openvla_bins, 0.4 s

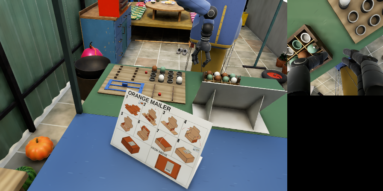R 430 -247 1484, -2 81 58, -64 -46 61, 43, tips 0 -34 177, 15 33 178, -15 32 178. Base. Camera 1604, 3 -81 -59

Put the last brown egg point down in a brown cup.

56 118 137 128 128 128 73 128 128 128 128 128 128 128 128 128 128 128 128
